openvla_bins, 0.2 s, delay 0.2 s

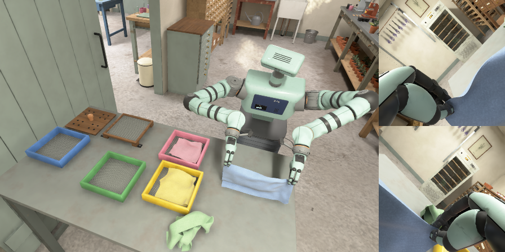R 165 162 947, -16 94 31, -29 26 -92, 0, tips 13 34 103, 17 45 104, 4 44 103. L 408 224 890, -16 94 31, 29 -26 92, 0, tips 13 -34 104, 18 -45 105, 4 -44 105. Base. Camera 858, 4 -77 -63

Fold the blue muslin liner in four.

131 127 138 124 126 130 0 128 128 128 128 128 128 128 128 128 131 128 138 124 127 129 0 128 128 128 128 128 128 128 128 128 128 128 128
